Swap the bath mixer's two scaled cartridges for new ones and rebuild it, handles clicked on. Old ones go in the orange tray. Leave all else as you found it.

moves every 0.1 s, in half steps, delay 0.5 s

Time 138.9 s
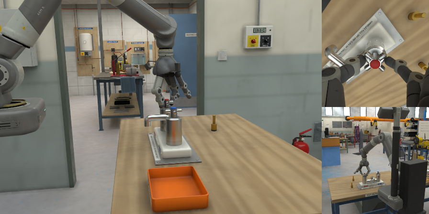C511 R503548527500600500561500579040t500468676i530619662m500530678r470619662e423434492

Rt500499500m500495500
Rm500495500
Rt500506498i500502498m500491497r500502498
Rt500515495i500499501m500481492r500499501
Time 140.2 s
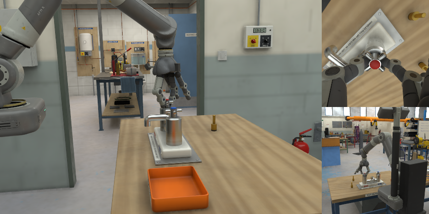C511 R503548527500600500561500579018t500477675i530613667m500518677r470613667e423434492

Ri500497502r500497502
R500496500
R500492500i500502498m500456473r500502498
R500488500
R500484500
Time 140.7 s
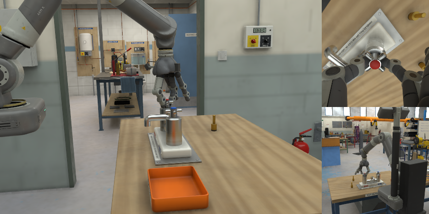C511 R503548527500600500561500579016t500478675i530607671m500518677r470607671e423434492

R500490500t500526488m500459476
R500492500t500521491i500504498m500465482r500504498
R500488500t500516494i500502499m500473487r500502499
R500482500t500512496i500503498m500479491r500503498
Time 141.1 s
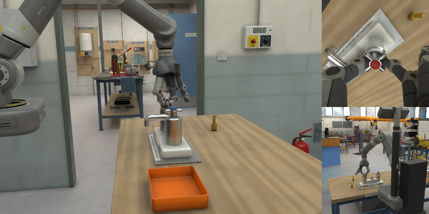C511 R503548527500600500561500579016t500479675i530602674m500518677r470602674e422434492

R500472500i500503498r500503498
R498460500
R498464500t500515495i500504497m500476489r500504497
Rt500518493i500504497m500471486r500504497
